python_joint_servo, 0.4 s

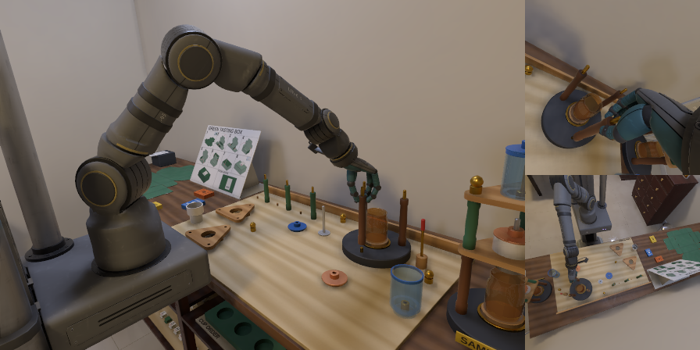R joints 47 34 31 98 -54 22 47, 555 -199 186, 0 0 -100, 89 -46 0, 12, tips 13 27 105, 17 51 105, 3 51 105. Torso joints 568. Base. Camera -94 -618 492, 60 74 -30, 76 -65 -8
arm.servo_j([0.824, 0.593, 0.547, 1.707, -0.949, 0.383, 0.829])
arm.gripper.move(0.012)
arm.move_thumb(0.013, 0.027, 0.105)
arm.move_index(0.017, 0.051, 0.105)
arm.move_middle(0.003, 0.051, 0.105)
torso.move(0.568)
base.move(0.000, 0.000, 0.000)

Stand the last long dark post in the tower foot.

arm.servo_j([0.778, 0.596, 0.486, 1.729, -1.001, 0.329, 0.902])
arm.gripper.move(0.000)
arm.move_thumb(0.013, 0.040, 0.101)
arm.move_index(0.017, 0.044, 0.103)
arm.move_middle(0.003, 0.045, 0.103)
